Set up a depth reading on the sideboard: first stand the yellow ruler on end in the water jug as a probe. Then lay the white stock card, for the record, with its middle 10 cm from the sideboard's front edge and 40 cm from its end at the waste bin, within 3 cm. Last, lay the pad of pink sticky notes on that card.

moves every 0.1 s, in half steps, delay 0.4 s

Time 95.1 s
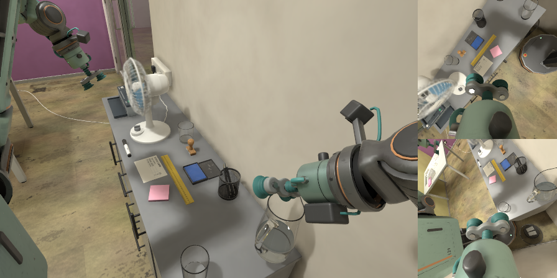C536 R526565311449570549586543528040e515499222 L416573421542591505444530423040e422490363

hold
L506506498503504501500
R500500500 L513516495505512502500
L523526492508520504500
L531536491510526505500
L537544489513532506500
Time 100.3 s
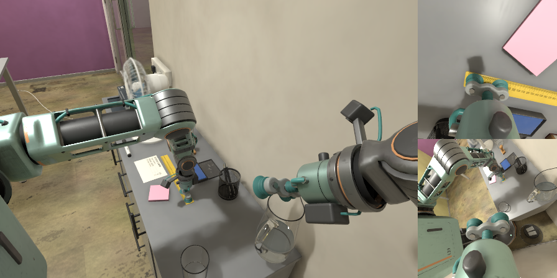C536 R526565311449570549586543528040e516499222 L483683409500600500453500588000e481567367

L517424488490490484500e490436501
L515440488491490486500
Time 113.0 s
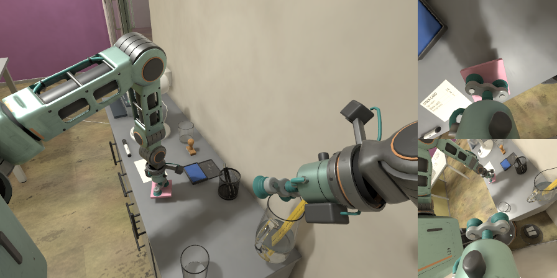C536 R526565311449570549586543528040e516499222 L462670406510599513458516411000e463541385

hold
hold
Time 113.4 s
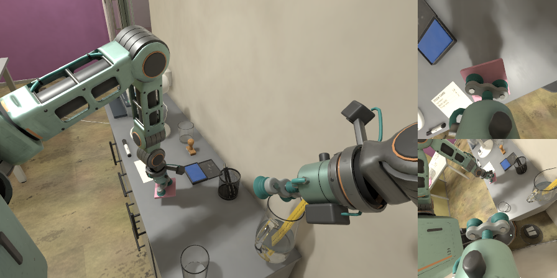C536 R526565311449570549586543528040e516499222 L465667405514597518458522412000e464539382

L501502502
hold
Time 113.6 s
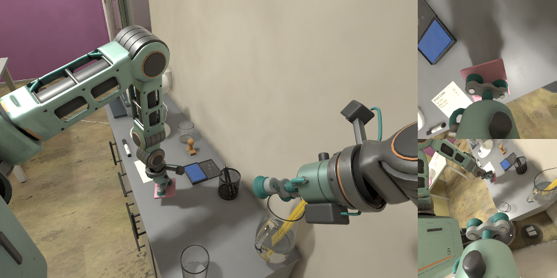C536 R526565311449570549586543528040e516499222 L464667405514597518458522412000e464539382

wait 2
L519500487499500498500
L538500470501500496500
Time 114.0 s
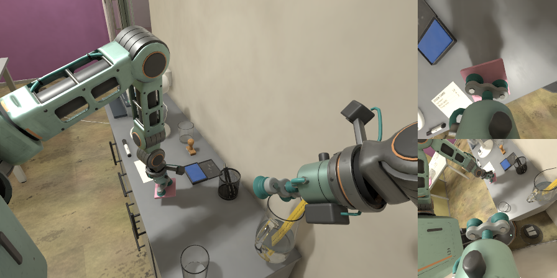C536 R526565311449570549586543528040e515499222 L465668405514597518458522412000e464540382

L558500454500500494500
L571502443497500492500
L580508438495502498500
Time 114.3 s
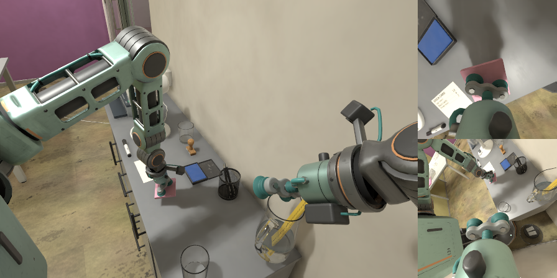C536 R526565311449570549586543528040e516499222 L465668405514597518458522412000e465539382

L579514436489502506500e538510446
L573522443484500516500
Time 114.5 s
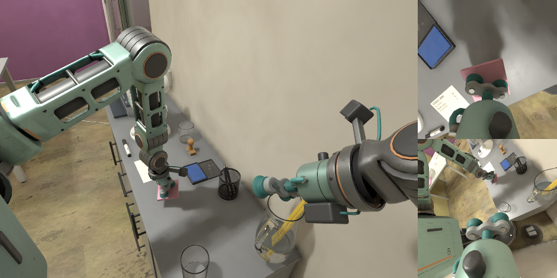C536 R526565311449570549586543528040e515499222 L472668399517597518459523412000e468539378

L563530450481500524500
L549540464482500521500
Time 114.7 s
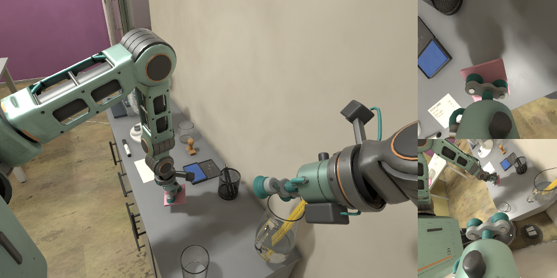C536 R526565311449570549586543528040e515499222 L479668394519597516459523412000e472540373

L532548476486500515500
L515544488493500509500
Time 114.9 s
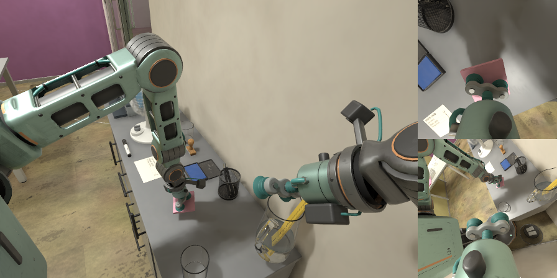C536 R526565311449570549586543528040e515500222 L487670387515598512458517411000e476542367

L503532497
L498516501
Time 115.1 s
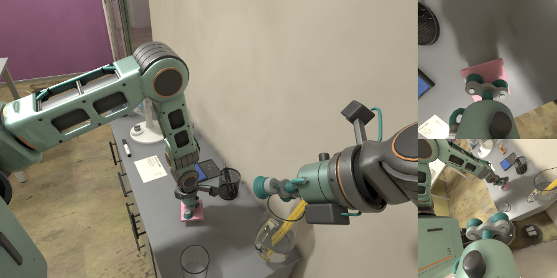C536 R527565311449570549586543528040e515499222 L495675381504600503457505410000e478547366

L498510501500500500530
hold
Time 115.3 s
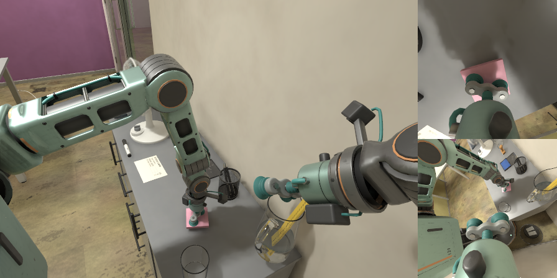C536 R527565311449570549586543528040e515499222 L497680379500600500457500410000e479552366

hold
L498508501
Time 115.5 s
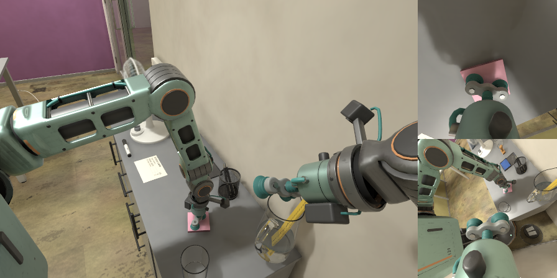C536 R526565311449570549586543528040e515499222 L497681379500600500457500410000e479553366

hold
hold
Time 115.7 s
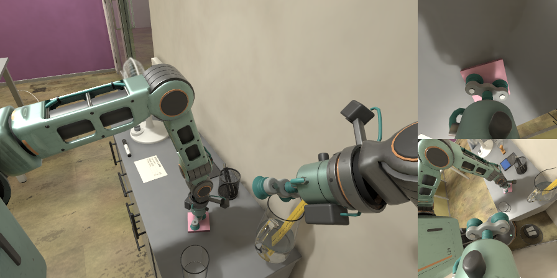C536 R526565311449570549586543528040e515499222 L497681379500600500457500410000e479554366

hold
hold
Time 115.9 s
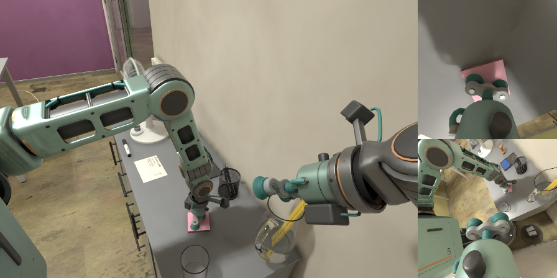C536 R526565311449570549586543528040e515500222 L497682379500600500457500410040e480554366

hold
L495480504502498499500
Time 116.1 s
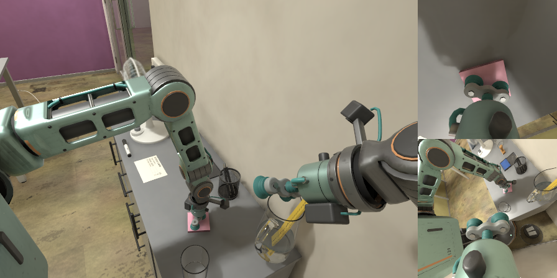C536 R527565311449570549586543528040e515500222 L497682379500600500457500410040e480554366

L489458512504496499500
L469454534509486495500e487456505
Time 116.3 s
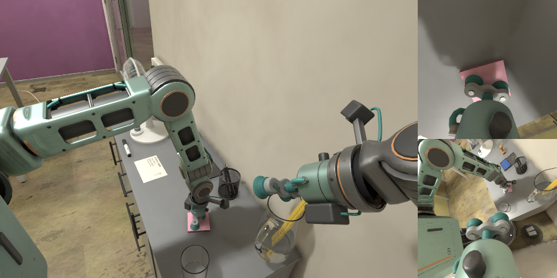C536 R526565311449570549586543528040e515500222 L497682379500600500457500410040e480554366

L449462554516476490500e479458518
L438470566519472489500e473466531
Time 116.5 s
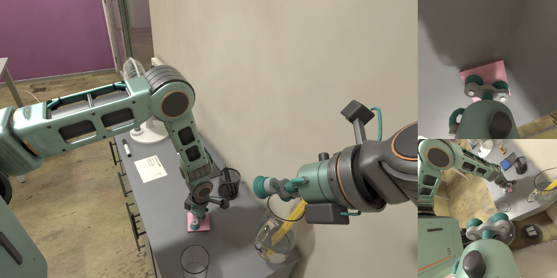C536 R527565311449570549586543528040e515500222 L497681380500600500457500410040e479552366

L434476572519472489500e471474533
L431480575516474490500e469482538
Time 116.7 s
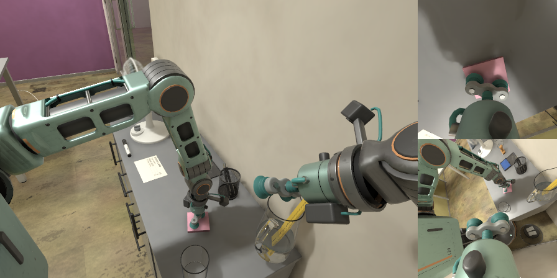C536 R527565311448570549586543528040e516500222 L495677381501600502459502409040e478547366

L428484578514478493500
L428490578513482493500
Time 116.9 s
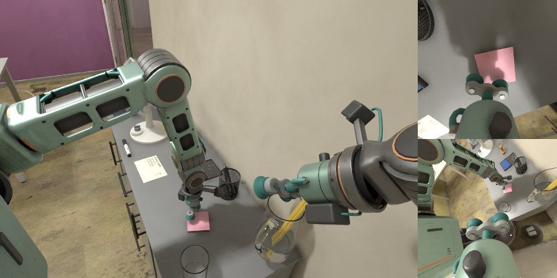C536 R526565311449570549586543528040e516499222 L487672390505599511472512405040e475543370

L428496578509486495500
L428502578507490495500
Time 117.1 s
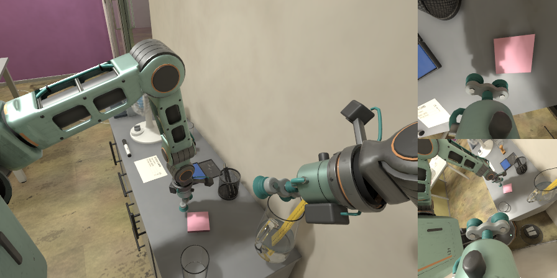C536 R526565311449570549586543528040e516499222 L482670396508598516480517404040e471541374

L428504578506494498500e456512549
L428504578504494499500
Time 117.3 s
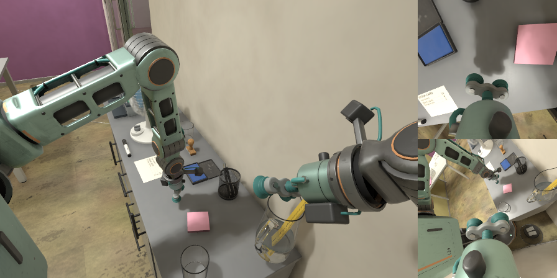C536 R527565311449570549586543528040e516499222 L473669405509597522488523403040e467541380

L428504578504494499500
L430504578505494496500
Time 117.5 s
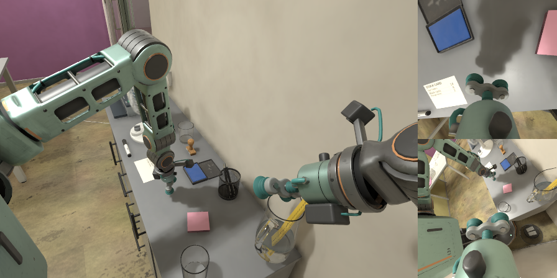C536 R526565311449570549586543528040e516499222 L466669414510596525493526404040e461541386

L432504572505494496500
L444504558e463514528
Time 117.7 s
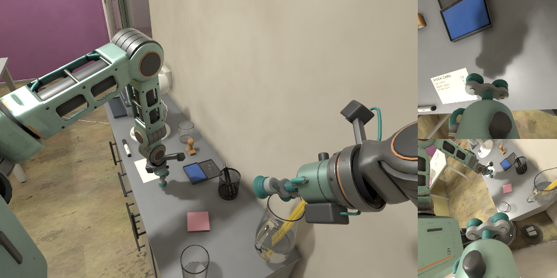C536 R526565311449570549586543528040e515499222 L458669422509596527495527404040e456543392

L461502541502498499500e478510516
L482500521e486504509
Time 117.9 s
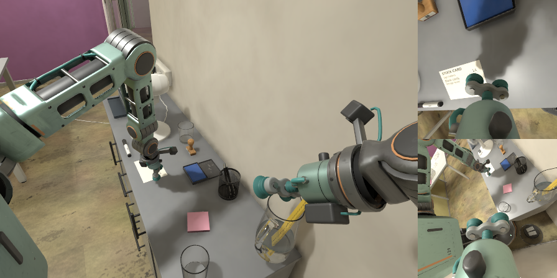C536 R527565311449570549586543528040e515499222 L450670431509595529498529404040e449544397

hold
hold
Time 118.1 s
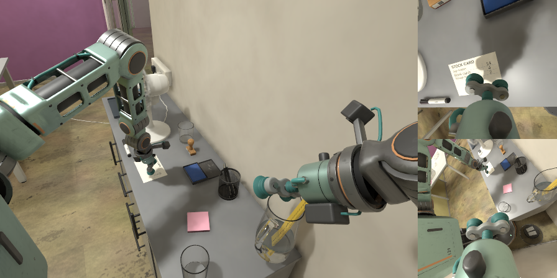C536 R526565311449570549586543528040e515500222 L442670439510595530501530405040e445546401

L499500498500498500500
hold
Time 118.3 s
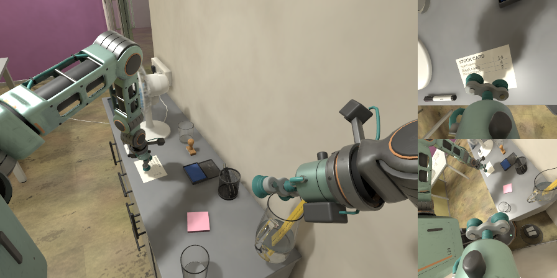C536 R526565311449570549586543528040e515499222 L439670443510595531501531405040e443547402

hold
L503506503494500502500
